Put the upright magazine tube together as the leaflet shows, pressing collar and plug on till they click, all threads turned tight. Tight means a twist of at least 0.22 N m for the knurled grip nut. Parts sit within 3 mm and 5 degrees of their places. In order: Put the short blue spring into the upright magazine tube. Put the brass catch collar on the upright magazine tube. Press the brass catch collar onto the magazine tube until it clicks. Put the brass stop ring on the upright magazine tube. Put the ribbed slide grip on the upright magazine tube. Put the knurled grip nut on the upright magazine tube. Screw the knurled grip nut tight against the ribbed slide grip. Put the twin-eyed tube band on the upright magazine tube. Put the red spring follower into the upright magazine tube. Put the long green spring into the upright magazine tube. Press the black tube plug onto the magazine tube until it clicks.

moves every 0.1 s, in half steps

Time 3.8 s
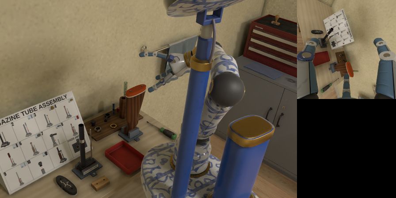C533 R513655534414550512497472596142t500418647i571541647m429541647e562616446

hold
hold
hold
Re514500500
Re524502499
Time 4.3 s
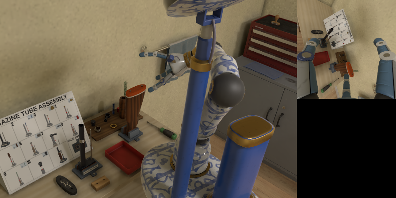C533 R513655534414550512497472596142t500418647i571541647m429541647e563616446

hold
hold
hold
B501498503
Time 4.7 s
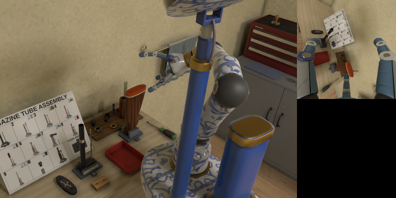C533 R513655534414550512497472596142t500418647i571541647m429541647e565617446

B505489516
B512475534
B519463550
B522458557
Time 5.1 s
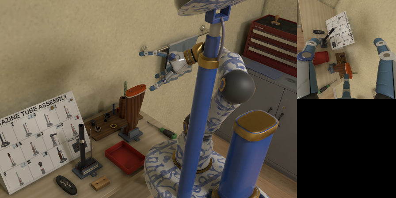C533 R514655538413550505488471595142t500418647i571541647m429541647e573617454

B521460555
B517468544
B510481526
hold
